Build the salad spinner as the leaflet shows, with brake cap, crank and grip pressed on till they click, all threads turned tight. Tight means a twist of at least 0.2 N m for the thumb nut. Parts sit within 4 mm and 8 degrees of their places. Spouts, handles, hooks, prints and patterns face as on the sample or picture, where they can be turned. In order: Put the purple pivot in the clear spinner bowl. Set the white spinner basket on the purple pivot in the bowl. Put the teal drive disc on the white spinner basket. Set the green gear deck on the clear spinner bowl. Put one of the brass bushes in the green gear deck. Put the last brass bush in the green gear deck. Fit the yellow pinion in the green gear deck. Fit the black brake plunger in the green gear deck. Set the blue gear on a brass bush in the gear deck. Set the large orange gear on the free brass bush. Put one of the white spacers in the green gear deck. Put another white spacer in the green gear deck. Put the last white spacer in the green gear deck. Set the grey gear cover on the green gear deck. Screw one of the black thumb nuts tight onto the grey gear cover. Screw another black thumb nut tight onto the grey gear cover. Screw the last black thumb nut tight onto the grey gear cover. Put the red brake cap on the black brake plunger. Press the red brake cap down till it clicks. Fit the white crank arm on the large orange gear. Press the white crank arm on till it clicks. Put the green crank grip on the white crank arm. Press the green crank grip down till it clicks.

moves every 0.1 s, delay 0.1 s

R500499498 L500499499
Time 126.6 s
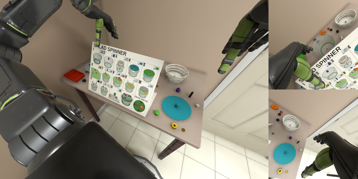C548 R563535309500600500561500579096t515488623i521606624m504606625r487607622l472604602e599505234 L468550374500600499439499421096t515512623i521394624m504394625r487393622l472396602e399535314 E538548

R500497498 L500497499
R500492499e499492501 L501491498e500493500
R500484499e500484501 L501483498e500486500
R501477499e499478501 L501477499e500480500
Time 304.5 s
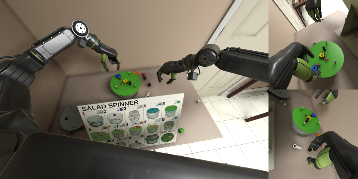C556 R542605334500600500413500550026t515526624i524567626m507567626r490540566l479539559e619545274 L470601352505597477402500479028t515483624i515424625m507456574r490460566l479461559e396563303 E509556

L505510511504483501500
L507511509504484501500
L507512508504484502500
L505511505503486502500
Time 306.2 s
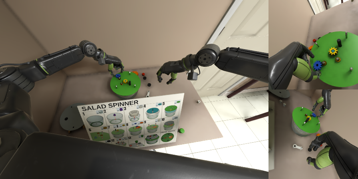C556 R542605334500600500413500550026t515526624i524567626m507567626r490540566l479539559e619545274 L473619359507599488417499444028t515483624i515424625m507456574r490460566l479461559e394567300 E509556

L500508498
L500503499
hold
hold
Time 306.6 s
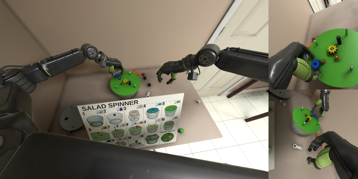C556 R542605334500600500413500550026t515526624i524567626m507567626r490540566l479539559e619545274 L473622359507599489417500444028t515484624i515424625m507456574r490460566l479461559e395569300 E509556

hold
L500501499t500494500i500505500
L500499498
Li500505500
Lt500495500i500505500
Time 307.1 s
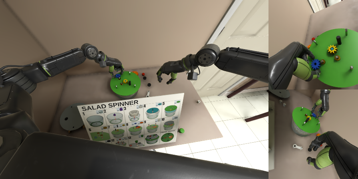C556 R542605334500600500413500550026t515526624i524567626m507567626r490540566l479539559e619545274 L473622359507599488417499444023t515480625i515428625m507456574r490460566l479461559e395569300 E509556

Lt500495500i500505500
Li500505500
Lt500495500i500505500
Lt500496499i500504499
Lt500490498i501508498m500500498r500500498l500499498
L500499499t501485496i502513496m500500497r500500497l501500497
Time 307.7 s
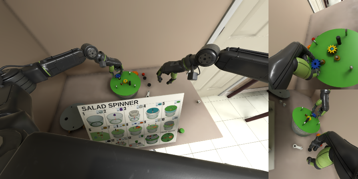C556 R542605334500600500413500550026t515526624i524567626m507567626r490540566l479539559e619545274 L473622359507599488417499444017t515476625i515433626m507456574r490460566l479461559e395569300 E509556

L500495499i502513496m500500497l501500497
L500488499t501485496i502514496m500500497r500500497l501500497
L501475500500499499500m500500497r500500497e499487503
L503465500500498499500m500500497l500500498e499483504
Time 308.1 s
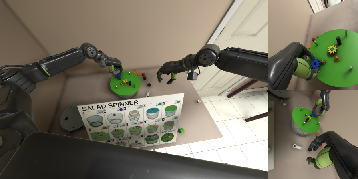C556 R542605334500600500413500550026t515526624i524567626m507567626r490540566l479539559e619545274 L473620359507599488417499444014t515475624i515434625m507456570r490460562l479461556e394568300 E509556

L506461500500495500500m500500497r500499497l500500498e501484505
L511462500500491500500e505488507
L517466502500487500500m500500497r500499497l500499498e509488510
L521471503500485500500
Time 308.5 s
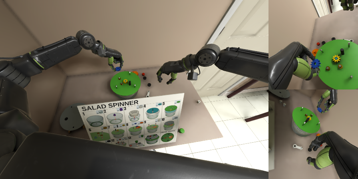C556 R542605334500600500413500550026t515526624i524567626m507567626r490540566l479539559e619545274 L476605359509599489422500438014t515474624i515434625m507456567r490459559l479461553e394562302 E509556

L525475503500485500500
L528476503500485500500m500499498r500499499l500499499
L530479501500484500500
L530481498500483500500
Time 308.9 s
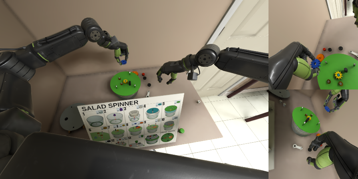C556 R542605334500600500413500550026t515526624i524567626m507567626r490540566l479539559e619545274 L486594361511599491437500422015t515474624i515434625m507456564r490458557l478460552e401557308 E509556

L525486492500484500500
L516492486501484500500
L501501479501483500500
L487510475500482499500
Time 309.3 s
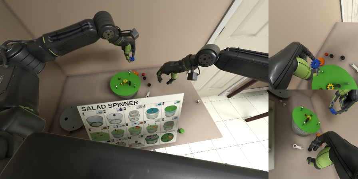C556 R542606334500600500413500550026t515526624i524567626m507567626r490540566l479539559e618545274 L497589359512599494458500409015t515474624i515434625m507455563r490458556l478459551e409554313 E509556

L477517475500482499500e484506490
L473522477500482500500e483506489
L473525480499482500500
L476529482499482500500
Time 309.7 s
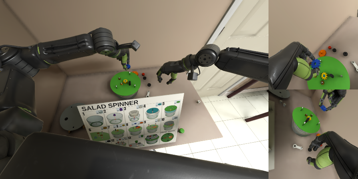C556 R542605334500600500413500550026t515526624i524567626m507567626r490540566l479539559e619545274 L489595349514599498484501401015t515474624i515434625m507455563r490458556l478459551e403556309 E509556

L482532486500485500500
L487535490500488500500
L493529495500493500500
L497520497500497500500
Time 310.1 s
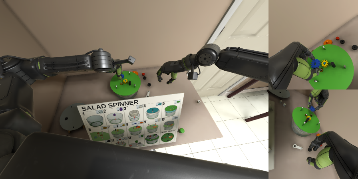C556 R542605334500600500413500550026t515526624i524567626m507567626r490540566l479539559e619545274 L480609343514599501506500400015t515474624i515434625m507455563r490458556l478459551e399563306 E509556

L499509498
hold
hold
L500502499
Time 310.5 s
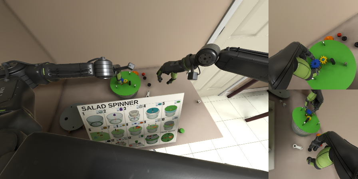C556 R542605334500600500413500550026t515526624i524567626m507567626r490540566l479539559e619545274 L480615342514599501509500400015t515474624i515434625m507455563r490458556l478459551e399566305 E509556

L500505499
L500507498
L500507498
L500506499e500500500
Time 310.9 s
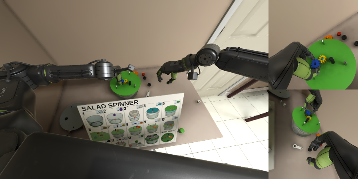C556 R542605334500600500413500550026t515526624i524567626m507567626r490540566l479539559e619545274 L480617342514599501509500400015t515474624i515434625m507455563r490458556l478459551e399567305 E509556

L500505499
L500504499
L500504499
L499503500
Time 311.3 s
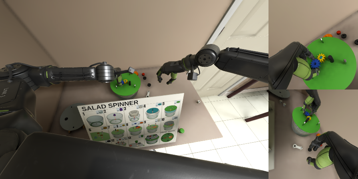C556 R542606334500600500413500550026t515526624i524567626m507567626r490540566l479539559e619545274 L480620342514599501509500400015t515474624i515434625m507455563r490458556l478459551e399568304 E509556

L499503499
Lt501488497i502512497r500499499l500499500
hold
L500499499
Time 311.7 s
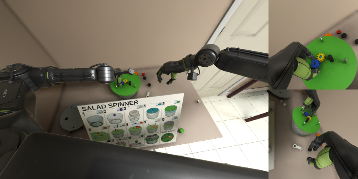C556 R542605334500600500413500550026t515526624i524567626m507567626r490540566l479539559e619545274 L480621342514599501509500400015t515475624i515434625m507455563r490457556l478458551e399568304 E509556

hold
Lt501491498i501509498
Lt500497499i500503499
Lt500501500i500499500
Lt500503500i500497500
Lt500505500i500495500
Lt500517500i500482500m500501505r500502504l501502503
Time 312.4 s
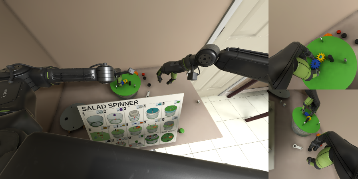C556 R542605334500600500413500550026t515526624i524567626m507567626r490540566l479539559e619545274 L480621342514599501509500400019t515477624i515431625m507455563r490457556l478458551e399568304 E509556

Lt500521500i500478500m500502507r500501504l500501503
Lt500516500m500502507r500502507l500501504
Lt500507500i500493500m499500506
Lr500500503
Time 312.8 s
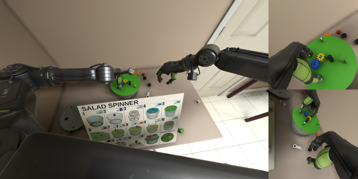C556 R542605334500600500413500550026t515526624i524567626m507567626r490540566l479539559e619545274 L480621342514599501509500400049t515497624i515409625m507457570r490459562l478460555e399568304 E509556

L500498499m500499503r500500502l500500502
L500494499r500500502
L500488499500501500500
L500478500r500500501l501501503
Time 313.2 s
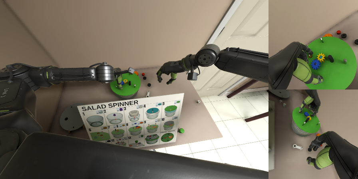C556 R542605334500600500413500550026t515526624i524567626m507567626r490540566l479539559e619545274 L480620342514599501509500400051t515498624i515408626m506456574r490460565l478460557e399568304 E509556

L501469503500502500500r500500501
L505468509500506501500l501500501
L508474516500510502500l501500500
L511482523500514503500e507486508
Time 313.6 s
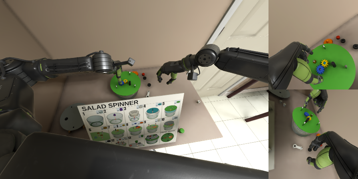C556 R542605334500600500413500550026t515526624i524567626m507567626r490540566l479539559e619545274 L481608345513599500502500400051t515498624i515408626m506456574r490460566l479460559e399563306 E509556

L513489528500517503500l500501500
L514494529500517502500
L514496529501517502500
L513497529502517503500
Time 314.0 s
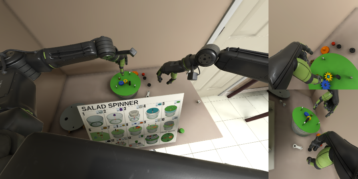C556 R542605334500600500413500550026t515526624i524567626m507567626r490540566l479539559e619545274 L486605357509600497478499402051t515498624i515408626m506456574r490460566l479461559e403559309 E509556

L513498528502517503500
L513500527501516502500
L513500527501515502500
L512501526502515502500
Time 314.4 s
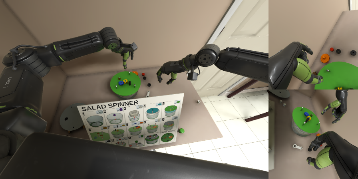C556 R542605334500600500413500550026t515526624i524567626m507567626r490540566l479539559e619545274 L492604370504600497455499411051t515498624i515408626m506456574r490460566l479461559e410558313 E509556

L511502524502515502500e520498509
L510504522502514501500
L509505521502513501500
L508510517502511501500
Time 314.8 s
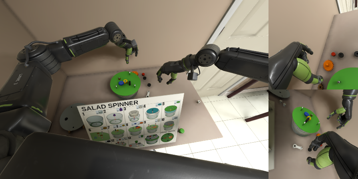C556 R542605334500600500413500550026t515526624i524567626m507567626r490540566l479539559e619545273 L497606381502600498437500422051t515498624i515408626m506456574r490460566l479461559e418558317 E509556

L507515514502510501500
L504523509501507501500
L502530504
L500535500501501500500
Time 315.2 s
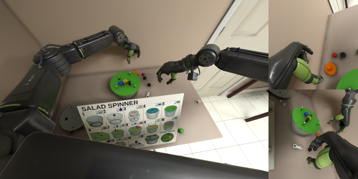C556 R542605334500600500413500550026t515526624i524567626m507567626r490540566l479539559e619545273 L500614387500600499428499431051t515498624i515408626m506456574r490460566l479461559e426562319 E509556

L499537499
L499536499
L500533499e508514498
L500525499
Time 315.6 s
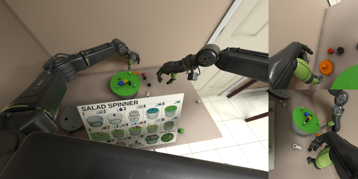C556 R542605334500600500413500550026t515526624i524567626m507567626r490540566l479539559e619545273 L500630387500600500427500431051t515498624i515408626m506456574r490460566l479461559e428570318 E509556

L499516499
L499507498
hold
hold
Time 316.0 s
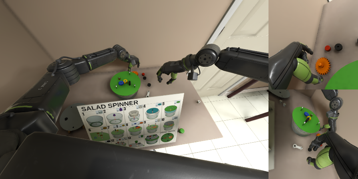C556 R542605334500600500413500550026t515526624i524567626m507567626r490540566l479539559e619545273 L500637387500600500428500431051t515498624i515408626m506456574r490460566l479461559e430573317 E509556

hold
hold
hold
L499498499
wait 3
L501504499
L501510498
L502516498
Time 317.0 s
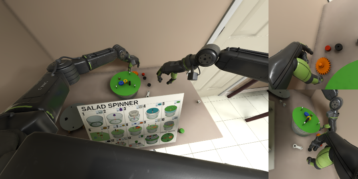C556 R542605334500600500413500550026t515526624i524567626m507567626r490540566l479539559e619545273 L500637387500600500428500431051t515498624i515408626m506456574r490460566l479461559e430573317 E509556

L502520498
L501520498
L500517498
L499511499500500500500
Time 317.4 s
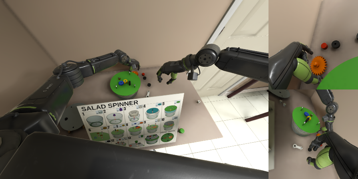C556 R542605334500600500413500550026t515526624i524567626m507567626r490540566l479539559e619545273 L500645386500600500428500431051t515498624i515408626m506456574r490460566l479461559e433578316 E509556

L499506499
hold
hold
hold
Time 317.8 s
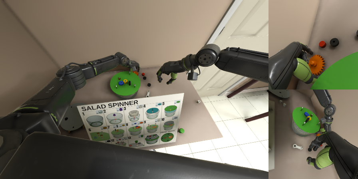C556 R542605334500600500413500550026t515526624i524567626m507567626r490540566l479539559e619545274 L501648387500600500428500431051t515498624i515408626m506456574r490460566l479461559e434580316 E509556

L499500498t500495500i500504500
L499499498
Lt500495500
L499499499t500495500i500504500
Lt500495500i500504500
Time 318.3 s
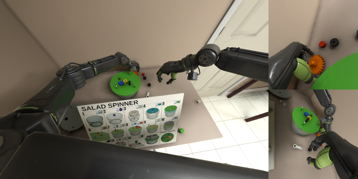C556 R542605334500600500413500550026t515526624i524567626m507567626r490540566l479539559e619545273 L501648387500600500428500431045t515494624i515411626m506456574r490460566l479461559e434579316 E509556

Li500504500
L499499498t500496500i500505500
Lt500496500
Lt500498500i500502500
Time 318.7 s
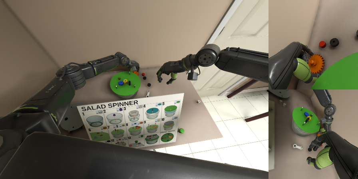C556 R542605334500600500413500550026t515526624i524567626m507567626r490540566l479539559e619545273 L500648387500600500428500431039t515490624i515414625m506456574r490460566l479461559e434579316 E509556

L499498499t501492500i501509500m500500498r500500498l500499499
L499495499t501485499i501515499m500500497r500500497l501500497
L499491499t501483498i502518499m500500497l501500497
L500482499t501482497i502518498m500500497r500500497l501500497
L500474499t501482498m500500497r500500497
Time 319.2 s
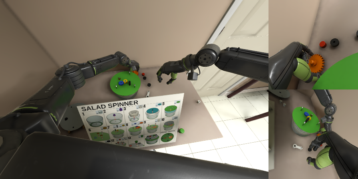C556 R542605334500600500413500550026t515526624i524567626m507567626r490540566l479539559e619545273 L500647386500600500428500431037t515488624i515416625m507456571r490460563l479461557e433579316 E509556

L500464499i501518498m500500497r500500497l500500498e492481505
L500457499m500500497r500500497l500500498e492476506
L499451499
L499448498m500500497r500499497l500499498
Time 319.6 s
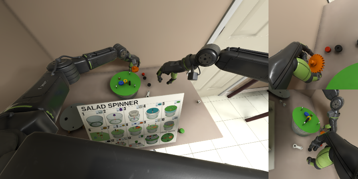C556 R542605334500600500413500550026t515526624i524567626m507567626r490540566l479539559e619545273 L500633387500600500428500431036t515488624i515417625m507456568r491460560l479461554e429571318 E509556

L497448496500501500500
L496452493500504500500m500500497r499499498
L489463485500508500500m500499498r499499499l500499499
L483474476499512500500
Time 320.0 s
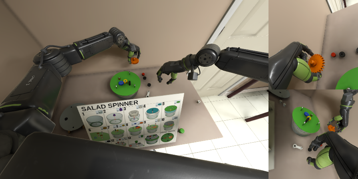C556 R542605334500600500413500550026t515526624i524567626m507567626r490540566l479539559e619545273 L499612385500600500426500433036t515488624i515417625m507456564r490459557l479460552e425562319 E509556

L477485469499515500500
L475492466500518500500r500499499l500499499e468500486
L473498464500519500500e468501484
L474500464500518500500e470503483
